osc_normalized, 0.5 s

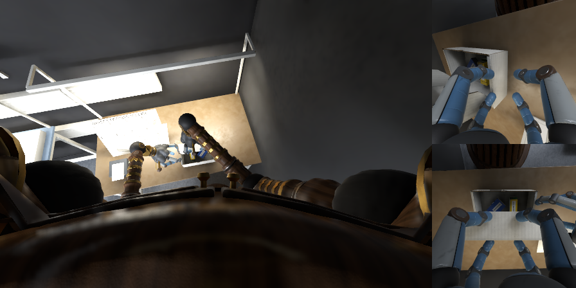R 438 146 210, -1 0 -100, 54 84 -1, 78, tips 0 -49 179, 48 0 179, 0 49 179, -48 1 179. L 399 294 72, 11 -54 -84, -81 43 -39, 64, tips 0 42 179, 42 0 179, -1 -42 179, -42 0 179. Base. Head 2 69. Camera 88 4 1131, 36 1 -93, 3 -100 0

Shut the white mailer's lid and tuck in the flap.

[-0.184, -0.038, -0.309, 0.092, -0.428, 0.000, 0.20, 0.000, 0.000, 0.000, 0.005, -0.005, 0.004, 0.000, 0.000, 0.000, 0.000, 0.000, 0.000, -0.002, -0.002, 0.002, 0.000, 0.000, 0.000, 0.32, 0.000, 0.000, 0.000, 0.000, 0.000, 0.000, 0.000, -0.007, 0.006, 0.000, 0.000, 0.000, 0.000, 0.000, 0.000, 0.000, 0.000]
